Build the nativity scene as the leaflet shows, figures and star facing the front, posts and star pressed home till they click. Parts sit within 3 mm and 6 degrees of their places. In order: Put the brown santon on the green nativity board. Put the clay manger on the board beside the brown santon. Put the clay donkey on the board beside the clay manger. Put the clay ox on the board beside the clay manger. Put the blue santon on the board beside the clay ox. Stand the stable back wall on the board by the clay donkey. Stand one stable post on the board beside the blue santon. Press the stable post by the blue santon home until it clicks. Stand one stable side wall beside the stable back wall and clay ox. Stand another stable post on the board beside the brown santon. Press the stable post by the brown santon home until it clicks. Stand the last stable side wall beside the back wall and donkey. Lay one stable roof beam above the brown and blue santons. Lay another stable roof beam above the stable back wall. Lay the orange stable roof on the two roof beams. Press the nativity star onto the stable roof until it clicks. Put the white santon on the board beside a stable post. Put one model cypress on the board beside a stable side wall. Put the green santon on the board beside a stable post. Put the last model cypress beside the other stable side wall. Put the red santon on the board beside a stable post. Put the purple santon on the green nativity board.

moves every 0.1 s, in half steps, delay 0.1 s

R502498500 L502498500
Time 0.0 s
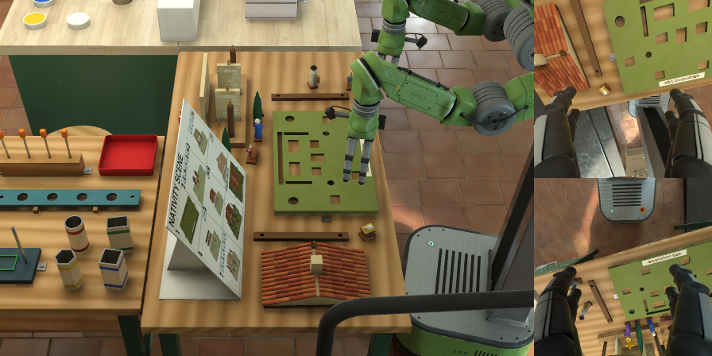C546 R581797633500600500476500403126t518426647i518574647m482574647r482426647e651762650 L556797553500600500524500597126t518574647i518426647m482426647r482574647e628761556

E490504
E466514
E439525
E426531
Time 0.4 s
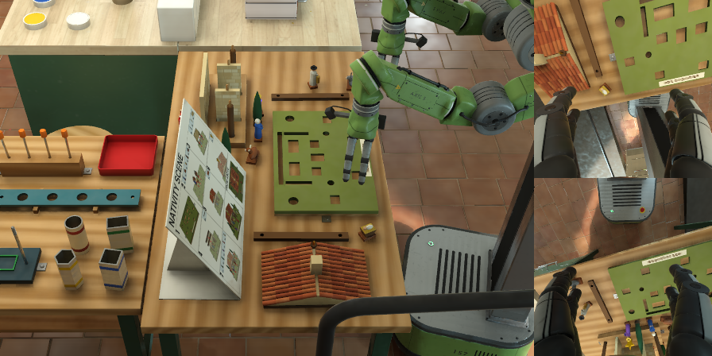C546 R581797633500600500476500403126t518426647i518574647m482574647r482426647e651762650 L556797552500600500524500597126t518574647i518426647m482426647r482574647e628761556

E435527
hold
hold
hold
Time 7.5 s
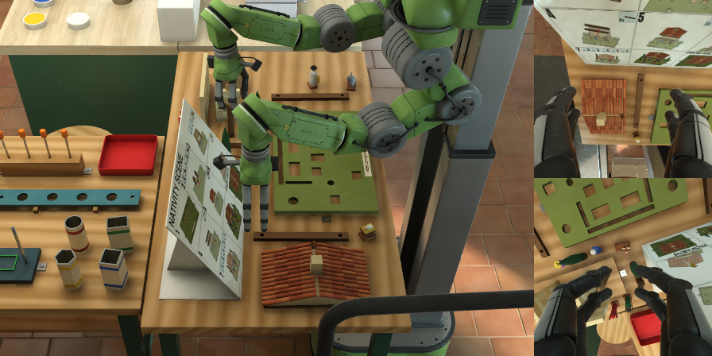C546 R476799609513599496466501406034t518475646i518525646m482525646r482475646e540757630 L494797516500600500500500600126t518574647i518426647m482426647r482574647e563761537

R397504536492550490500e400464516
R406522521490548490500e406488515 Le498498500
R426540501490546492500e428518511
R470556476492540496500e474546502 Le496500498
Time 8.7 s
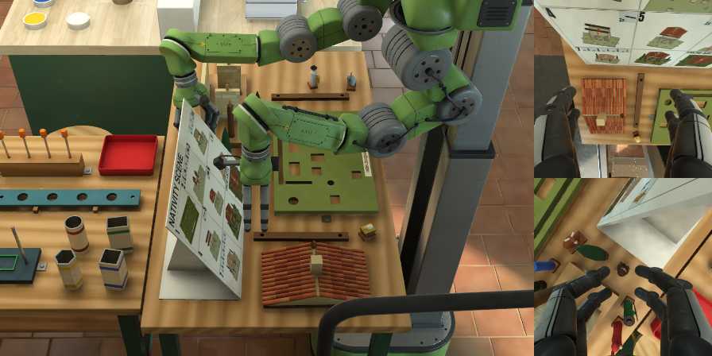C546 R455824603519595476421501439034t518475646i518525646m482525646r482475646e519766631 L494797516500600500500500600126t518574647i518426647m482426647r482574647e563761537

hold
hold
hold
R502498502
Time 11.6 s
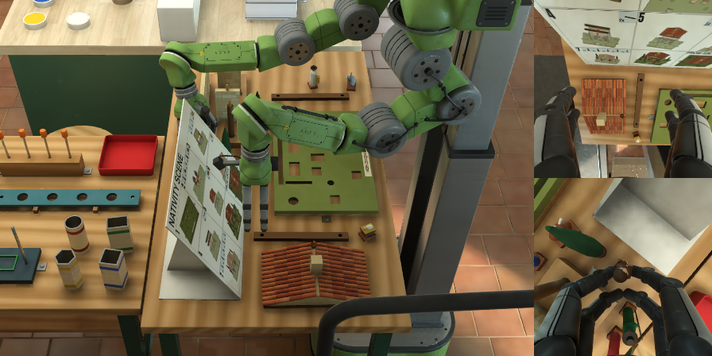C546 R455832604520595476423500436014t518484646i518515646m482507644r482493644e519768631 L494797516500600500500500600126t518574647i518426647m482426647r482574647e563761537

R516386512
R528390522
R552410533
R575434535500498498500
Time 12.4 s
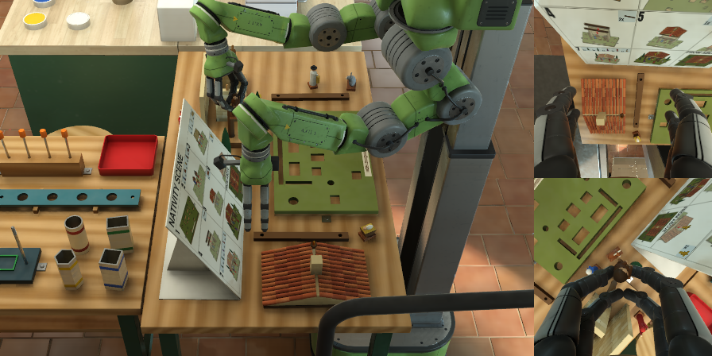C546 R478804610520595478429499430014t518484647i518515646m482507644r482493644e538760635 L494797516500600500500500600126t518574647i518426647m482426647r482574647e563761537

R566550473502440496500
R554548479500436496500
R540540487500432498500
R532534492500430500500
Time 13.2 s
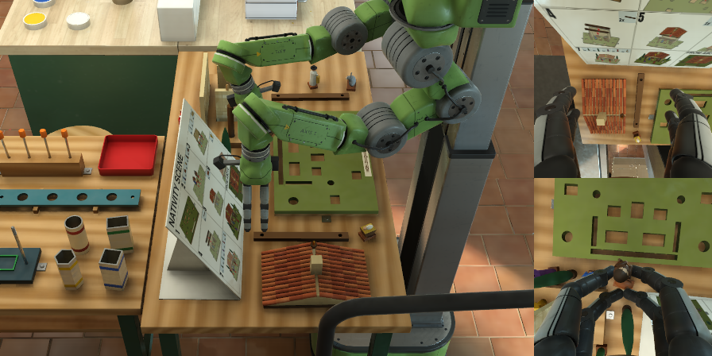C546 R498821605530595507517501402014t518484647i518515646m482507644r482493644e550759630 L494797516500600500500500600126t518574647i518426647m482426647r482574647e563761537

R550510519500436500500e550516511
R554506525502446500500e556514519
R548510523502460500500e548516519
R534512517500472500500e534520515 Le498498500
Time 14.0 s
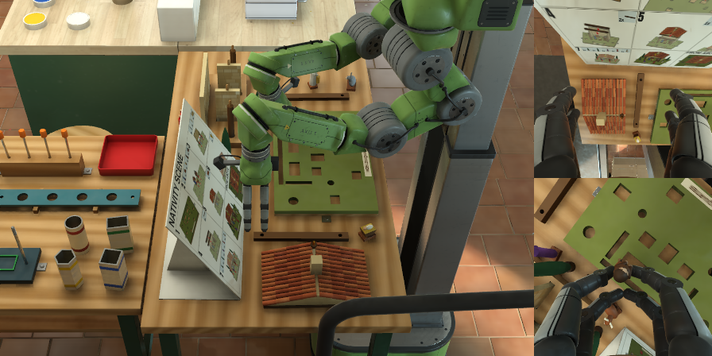C546 R511825611522595521566501425014t518484647i518515646m482507644r482493644e565766634 L494797516500600500500500600126t518574647i518426647m482426647r482574647e563761537

B499500500
B490500500
B476500500
B462500501
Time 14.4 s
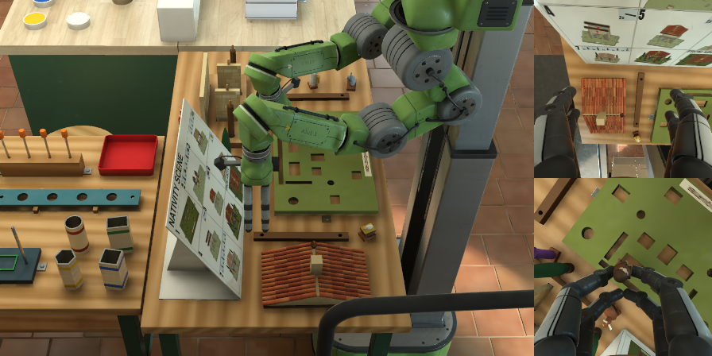C546 R512826611523595521565501424014t518484647i518515646m482507644r482493644e566766634 L495797516501600500500500600126t518574647i518426647m482426647r482574647e564761537

B457500501
B462500501
B475500500
hold
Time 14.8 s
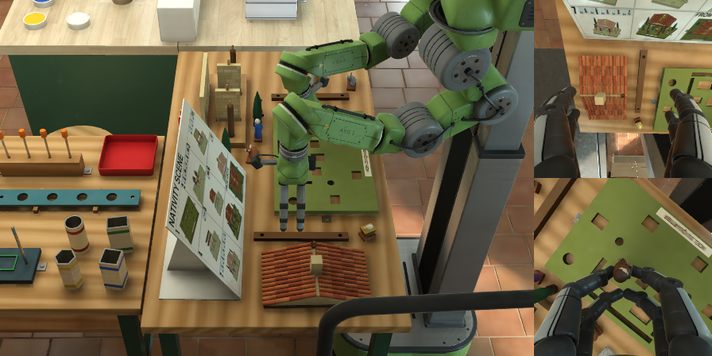C546 R532824611521595521566502425014t518484647i518515646m482507644r482493644e583766634 L516796515499600500499500600126t518574647i518426647m482426647r482574647e581761537

hold
hold
hold
hold
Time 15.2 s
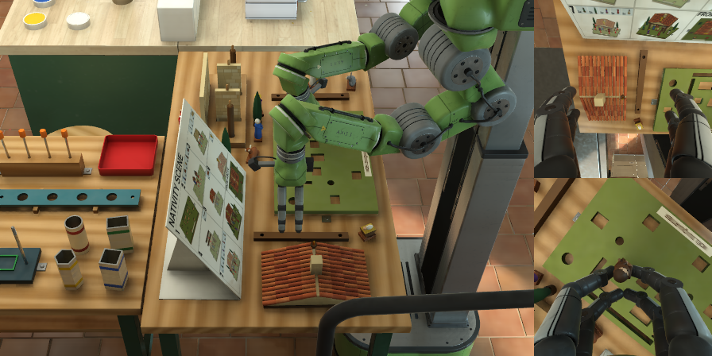C546 R529826611523595521565501424014t518484647i518515646m482507644r482493644e584766634 L512798516501600500500500600126t518574647i518426647m482426647r482574647e582762537

hold
R510496502500500502500
hold
R494502500
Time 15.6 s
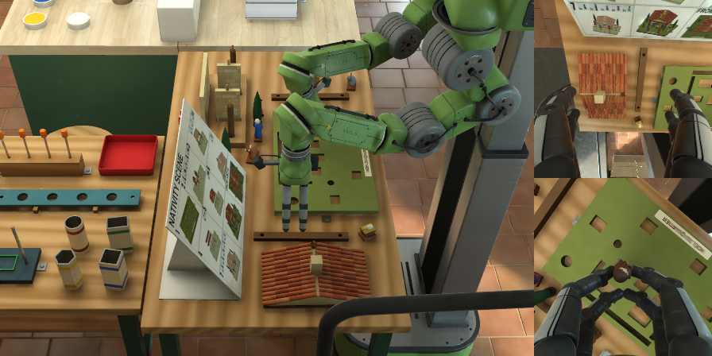C546 R531825611522595521565502424014t518484647i518515646m482507644r482493644e585766634 L515796516500600500499500600126t518574647i518426647m482426647r482574647e583761537

hold
hold
R502510502
R502524500
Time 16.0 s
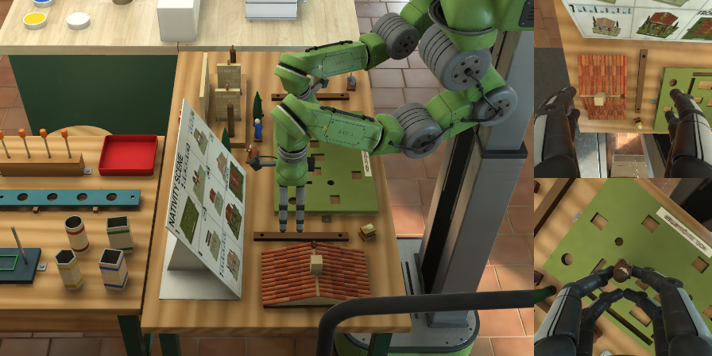C546 R530825611522595521565502424014t518484647i518515646m482507644r482493644e584766634 L514797516500600500499500600126t518574647i518426647m482426647r482574647e583762537

R500530500
R498526500
R498516500
hold
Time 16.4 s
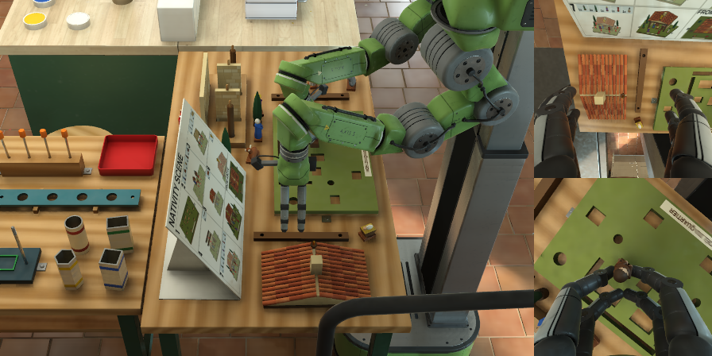C546 R530831611523595521565502424014t518484647i518515646m482507644r482493644e584769634 L514797516500600500499500600126t518574647i518426647m482426647r482574647e583762537

hold
hold
hold
hold
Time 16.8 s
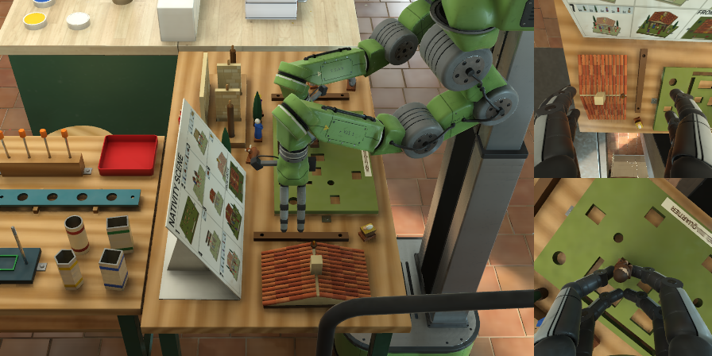C546 R530832611522595521565502424014t518484647i518515646m482507644r482493644e584770634 L514797516500600500499500600126t518574647i518426647m482426647r482574647e583762537

R502500500
hold
R502500500
hold
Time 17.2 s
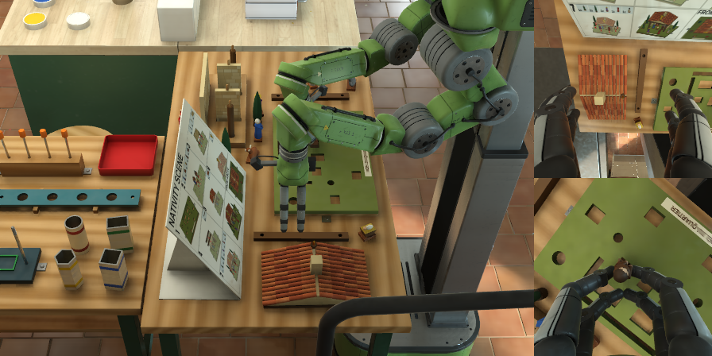C546 R530832611522595521565502424014t518484647i518515646m482507644r482493644e584770634 L514797516500600500499500600126t518574647i518426647m482426647r482574647e583762537

hold
R506498502
R508498502502500500500
R506500502
hold
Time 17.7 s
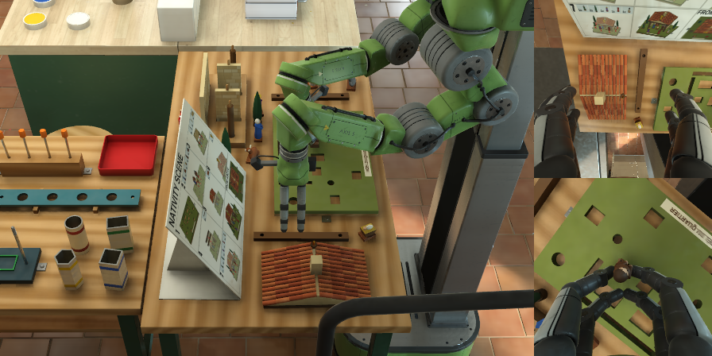C546 R530832611522595522565502424014t518484647i518515646m482507644r482493644e584770634 L514797516500600500499500600126t518574647i518426647m482426647r482574647e583762537

R502502500
hold
hold
hold
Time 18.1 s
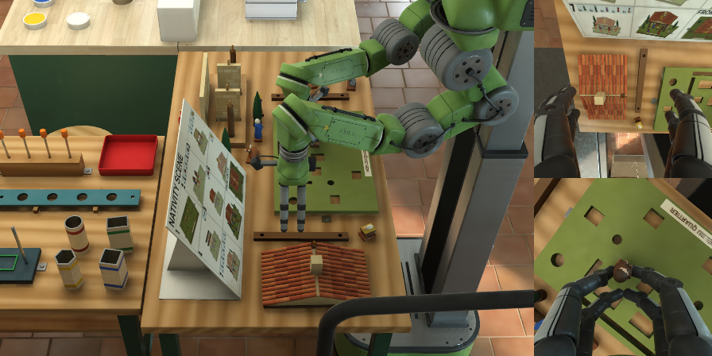C546 R531832611522595522565502424014t518484647i518515646m482507644r482493644e584770634 L514797516500600500499500600126t518574647i518426647m482426647r482574647e583762537

R502502502
R502504500500498502500
R500506500
R500510500
R502512502
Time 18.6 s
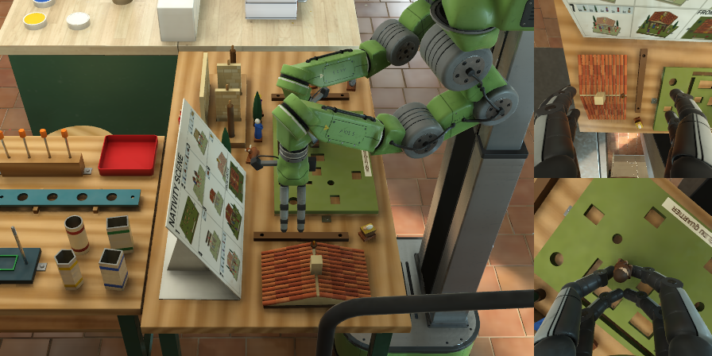C546 R531833611521595522566503425014t518484647i518515646m482507644r482493644e585771634 L514797516500600500499500600126t518574647i518426647m482426647r482574647e583762537

R502512502
R502512500
R502512500
hold
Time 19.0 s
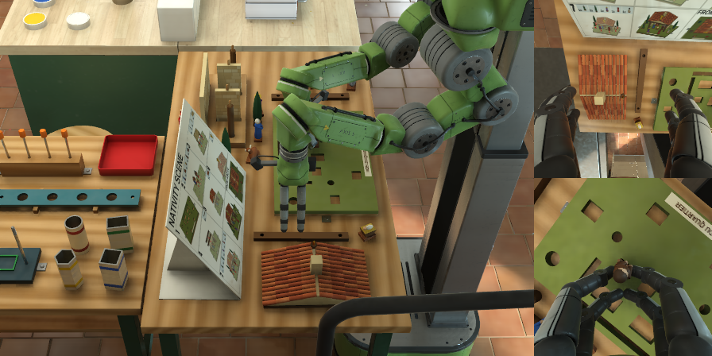C546 R530836611521595522566503425014t518484647i518515646m482507644r482493644e584773634 L514797516500600500499500600126t518574647i518426647m482426647r482574647e583762537

hold
hold
R502504502t500505498i500493497 L494500494500526500500t500497500i500503500m500503500r500497500
Rt500502499i500497499m500499500r500501500 L486500486500552500500t500492500i500509500m500509500r500491500
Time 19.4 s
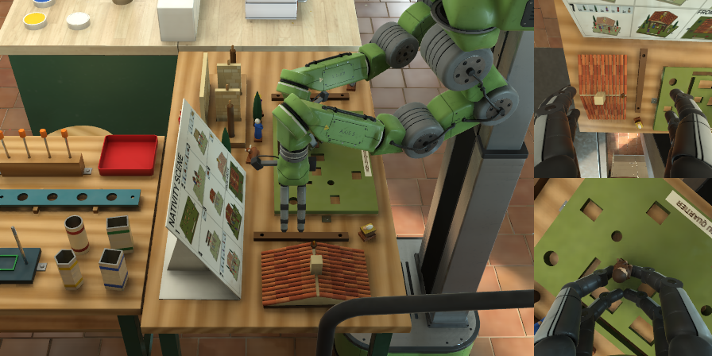C546 R530836611521595522566503425014t519484647i518514646m482507644r482493644e584773634 L514797516500600500499500600126t518574647i518426647m482426647r482574647e583762537

Rt500499500i500501500m500501500r500499500 L482500484500566500500t500488500i500512500m500512500r500488500
Rt500498500i500501500m500502500r500498500 L482500484500568500500t500489500i500511500m500511500r500489500
Rt500498500i500502500m500502500r500498500 L484500486500568500500t500492500i500511500m500511500r500489500
Rt500498500i500502500m500503500r500497500 L484498486500568502500t500494500i500511500m500511500r500489500
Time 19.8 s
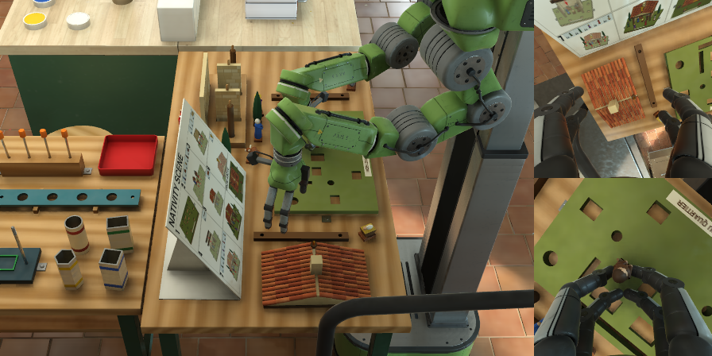C546 R530837611521595523566503425017t519483647i518516646m482508644r482492644e584773634 L510797512501600500542500591108t518562647i518438647m482438647r482562647e578762535

Rt500495500i500506500m500508501r500492501 L486498486500570502500t500495500i500511500m500511500r500489500
Rt500493500i500508500m500513502r500487502 L486500486500570502500t500495500i500511500m500511500r500489500
Rm500513502r500487502 L484500484500568500500t500493500i500511500m500511500r500489500
Rt500497500 L484500484498568500500t500492500i500511500m500511500r500489500
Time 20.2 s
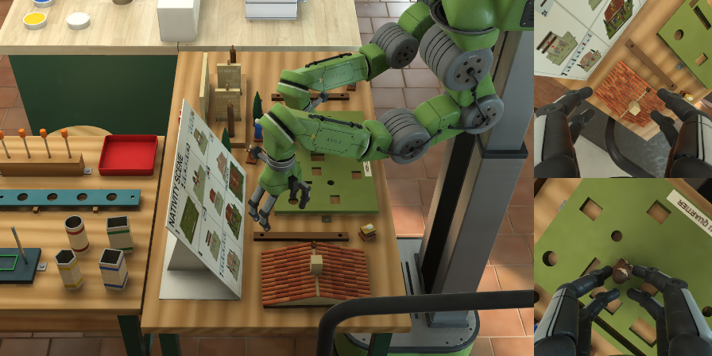C546 R530837611521595522566503425027t519478647i518521646m482515645r482485645e585773634 L507797509500600500581500559088t518555647i518451647m482451647r482549647e574763533

Rm500505501r500495501 L484500486498570502500t500491500i500512500m500512500r500488500
L484500486500570502500t500491500i500512500m500512500r500488500
Rr500498500 L484500486500568500500t500491500i500512500m500512500r500488500
Rm500501500r500499500 L484500486500568500500t500492500i500506500m500506500r500494500
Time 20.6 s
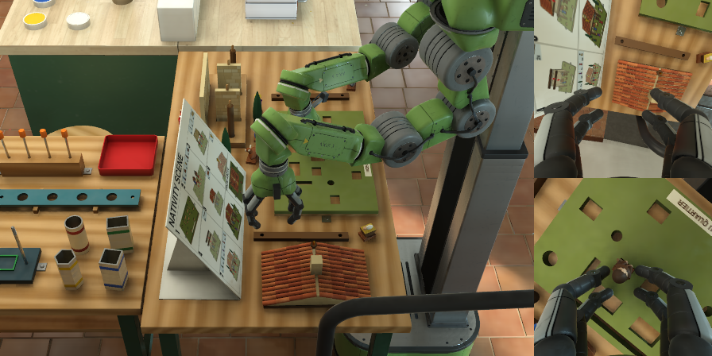C546 R530837611521595522566503425034t519475647i518525646m482524646r482476646e585773634 L503798505500600500599500511064t518545647i518464647m482464647r482536647e570763531

L484498484500570500500t500489500i500506500m500506500r500494500
L484498484500570502500t500488500i500504500m500504500r500496500
L486500486500568502500t500497499i500506499m500506499r500494499
L486500486498568502500t500486496i500524492m500524492r500476492
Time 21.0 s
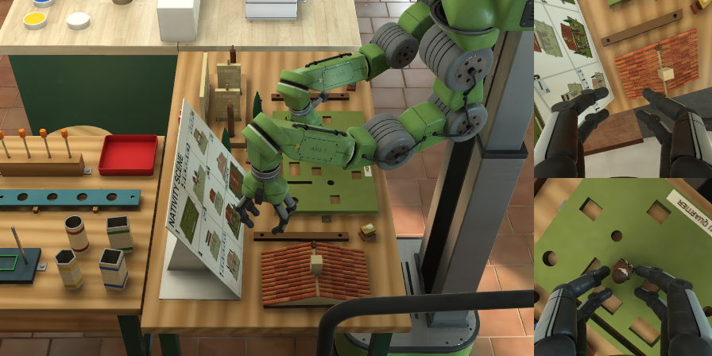C546 R530837611521595522566503425034t519475647i518525646m482525646r482475646e585773634 L499798502500600501592500461043t518532647i518472647m482472647r482528647e565763529

L484500486498570500500t500496500i500501500m500501500r500499500
L484500486500570500500t500487497i500514495m500514495r500486495
L484500486500570500500t500502501i500488503m500488503r500512503
L484498486500568502500t500503501
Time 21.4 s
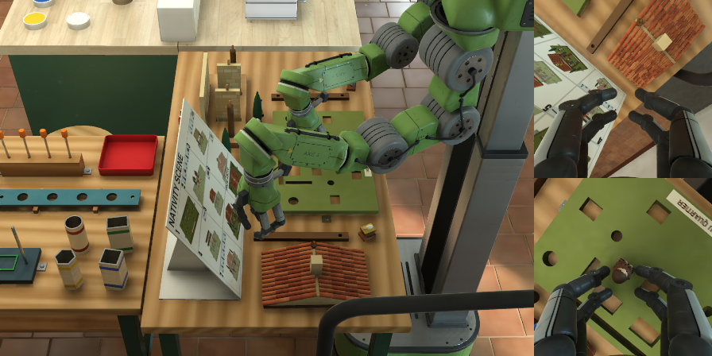C546 R530837611521595522566503425034t519475647i518525646m482525646r482475646e585773634 L495798499500600500562500421023t518523645i518483644m482483644r482517644e561763527

L484498486498568502500i500489503m500489503r500511503
L486498486498570502500e482496490
L486498486500570500500e484488490
Re498500500 L484500486500568500500e484486490
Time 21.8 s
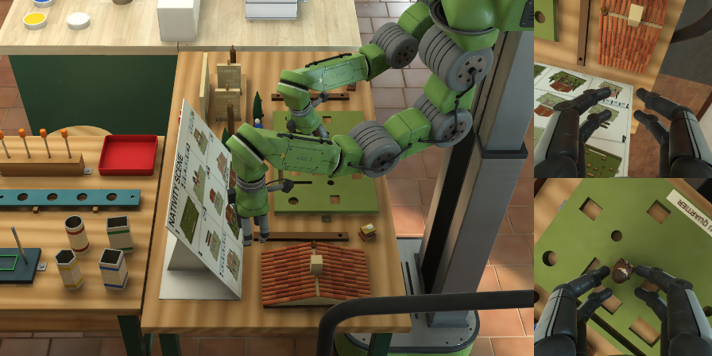C546 R530837611521595522566503425034t519475647i518525646m482525646r482475646e585773634 L491799495500600500515500401034t518525646i518475646m482475646r482525646e557763524

Re498504500 L484500486500570502500e486488492
L484500486500570502500e484490492
Re498504500 L484498486498570502500e486488492
Re498504500 L484500486498570502500e486486492
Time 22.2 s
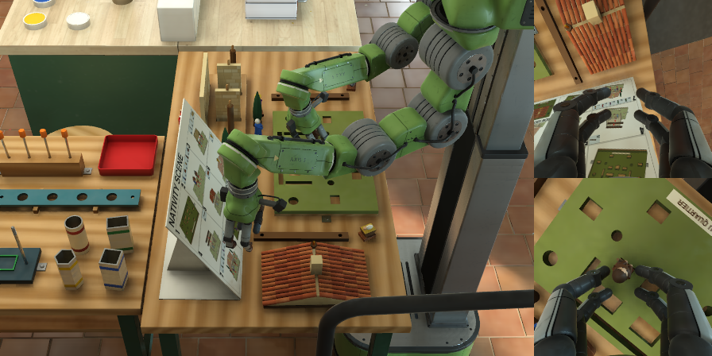C546 R530837611521595522566503425034t519475647i518525646m482525646r482475646e585773634 L488799492500600501465501406035t518526646i518475646m482475646r482525646e554760522

Re498504500 L486498486500568502500e486486490
L486498486500568500500e482494488
Re498494498 L484498486498570502500e480506488
L484500486498570502500e478504490
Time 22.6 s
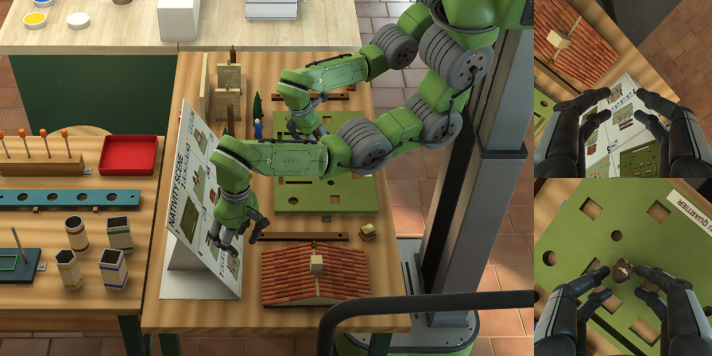C546 R530837611521595522566503425034t519475647i518525646m482525646r482475646e585774634 L484799488501600501424501435035t518526646i518475646m482475646r482525646e551758520

L484498486500570502500e482496488
L486500486500568500500
L486498486498566500500
L486498488498562502500
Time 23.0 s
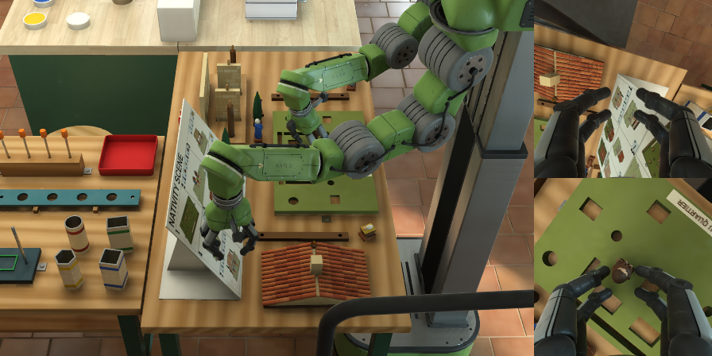C546 R530837611521595522566503425034t519475647i518525646m482525646r482475646e585773634 L480800485500600501402501481035t518526646i518475646m482475646r482525646e547758517

L488498490500550502500
L492498494500536502500
R502498502 L496498496500520502500
hold
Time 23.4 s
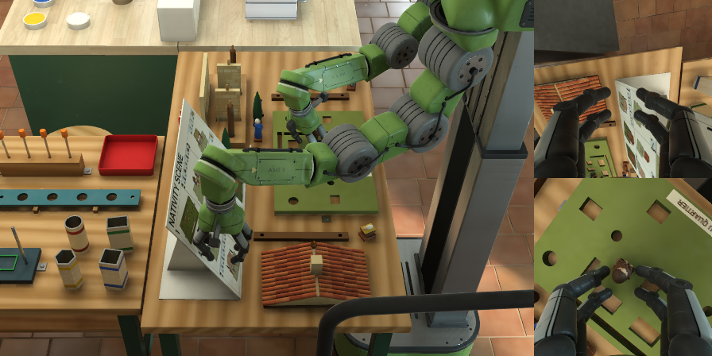C546 R530837611521595522566503425034t519475647i518525646m482525646r482475646e585773634 L477800482500600500402500518035t518526646i518475646m482475646r482525646e544758515

R502498502
hold
R502498500
hold
R502498502
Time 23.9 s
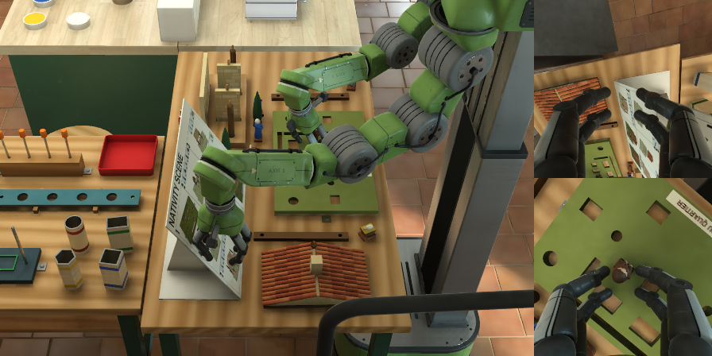C546 R530837610521595522566503425034t519475647i518525646m482525646r482475646e585773634 L477800482500600500402500521035t518526646i518475646m482475646r482525646e543758515

R502494502
R502472502
R502448498500498500500t500497500i500503500m500504500r500496500
R498432480498484502500t500494500i500507500m500507500r500493500
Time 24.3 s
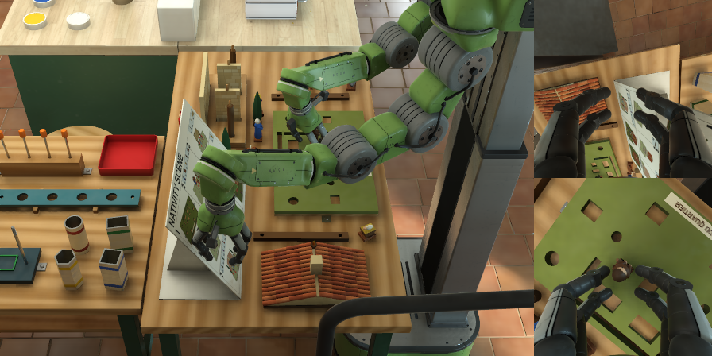C546 R530834611521595522566503425034t519475647i518525646m482525646r482475646e585772634 L477800482500600500402500521035t518526646i518475646m482475646r482525646e543758515

R495428454494468504500
R489436428492456506500i500504500
R486448410490448506500e475486466
R484456402488444504500 L502498502
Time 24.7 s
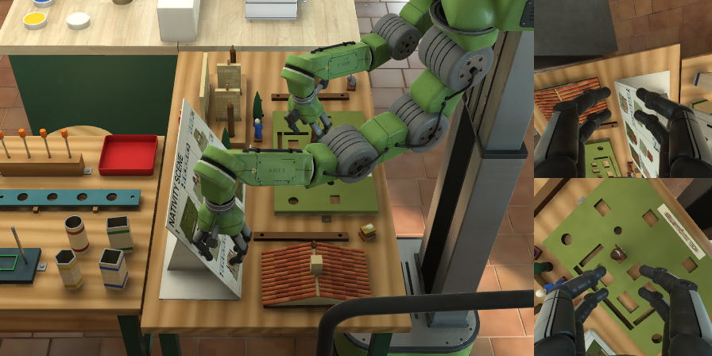C546 R529820601514596522580503440046t519469647i518531646m482531646r482469646e583764632 L477800482500600500402500521035t518526646i518475646m482475646r482525646e543758515

R486462400486444504500
R484476398484444504500
R484494398484444502500
R482506396486444500500
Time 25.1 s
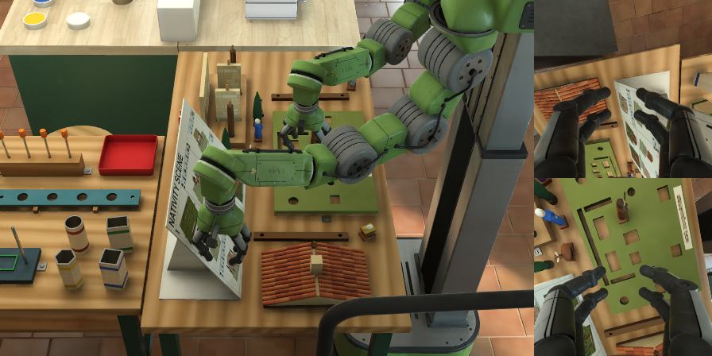C546 R524813579503598517597502477046t519469647i518531646m482532646r482469646e577763622 L477800482500600500402500521035t518526646i518475646m482475646r482525646e543759515

R484510402486448500500
R489506438488468500500
hold
R502500502
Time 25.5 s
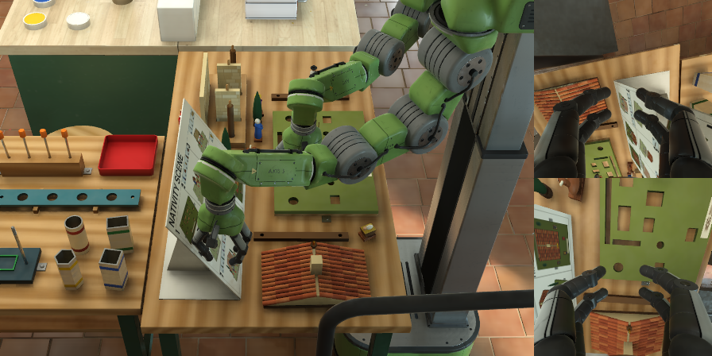C546 R521814560499600510599500511046t519469647i518531646m482532646r482469646e571763612 L477800482500600500402500521035t518526646i518475646m482475646r482525646e544759515

R504500506498500502500
hold
hold
L504498500
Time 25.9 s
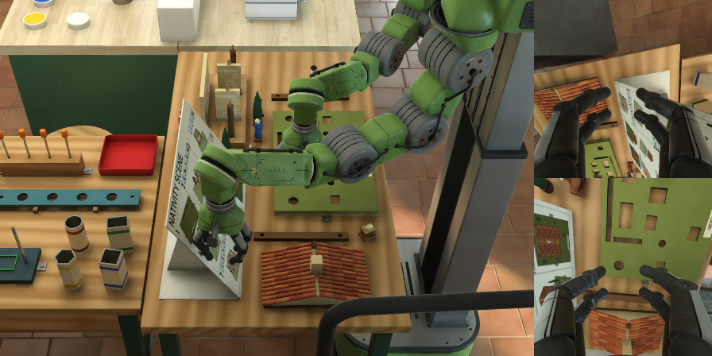C546 R521814560498600508599501512046t519469647i518531646m482532646r482469646e572764613 L477800482500600500402500521035t518526646i518475646m482475646r482525646e544759515

hold
L504496504
L504496504
hold
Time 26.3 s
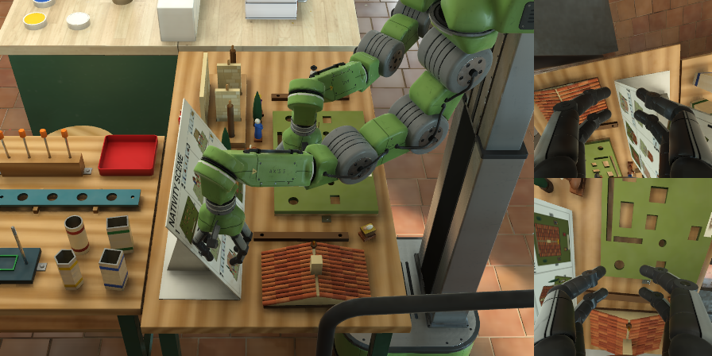C546 R520814560498600508599501512046t519469647i518531646m482532646r482469646e572764613 L477800482500600500402500521035t518526646i518475646m482475646r482525646e544759515

hold
R493504462496480498500
R487508424490460496500
R485506418490456496500
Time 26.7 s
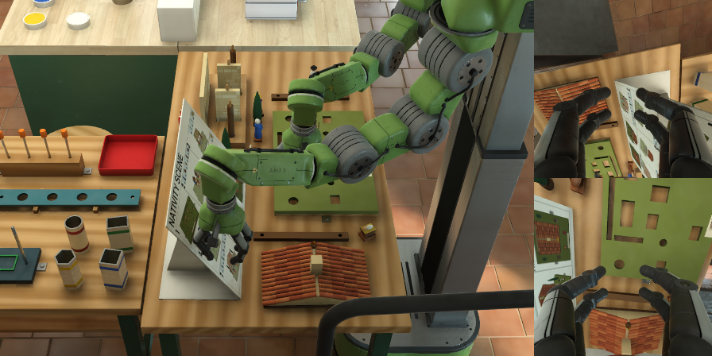C546 R520815557498600507598500517046t519469647i518531646m482532646r482469646e571764611 L477799482500600500402500521035t518526646i518475646m482475646r482525646e544759515

R489506430490464498500
R493504450492474500500
R497502468494482500500
R498498484496490500500
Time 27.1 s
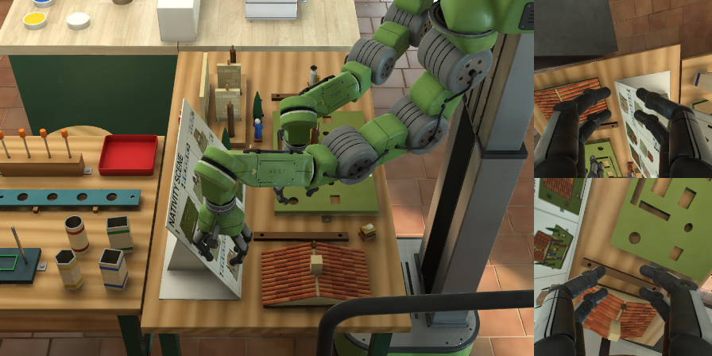C546 R517817542500600502591499542046t519469647i518531646m482532646r482469646e565762601 L477800482500600500402500521035t518526646i518475646m482475646r482525646e544759515

hold
hold
hold
B496501500
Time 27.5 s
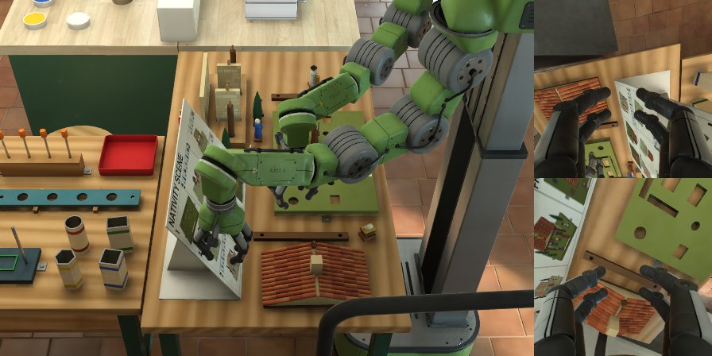C546 R516817539500600500589500546046t519469647i518531646m482532646r482469646e564761600 L477800482500600500402500521035t518526646i518475646m482475646r482525646e544759515

B486502500
B473505500
B460508501
B449510501
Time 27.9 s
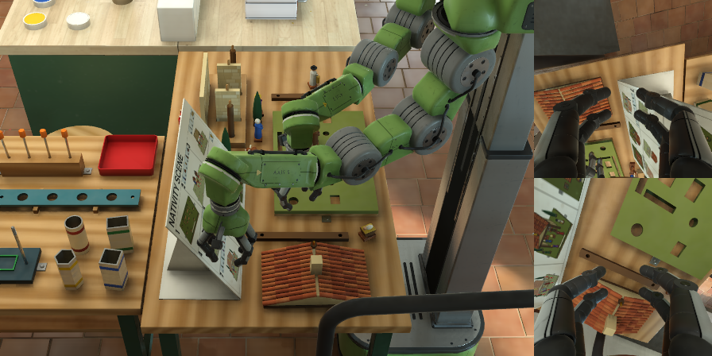C546 R520817538501600500589499546046t519469647i518531646m482532646r482469646e570761599 L481801481500600500402500521035t518526646i518475646m482475646r482525646e550759514

B442511501
B439511501
B441511501
B447510501
